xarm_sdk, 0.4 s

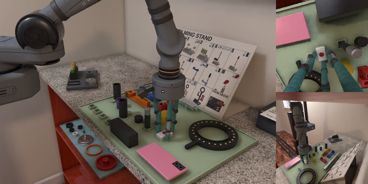R 476 -285 908, 0 0 -100, -50 87 0, 36. Camera -2 -810 1386, 52 74 -43, 82 -57 -1
arm.set_servo_cartesian([476.1, -285.4, 907.5, -179.9, -0.1, -150.0])
arm.set_gripper_position(242)

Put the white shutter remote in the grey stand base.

arm.set_servo_cartesian([476.1, -285.4, 911.5, -179.9, -0.1, -149.9])
arm.set_gripper_position(192)
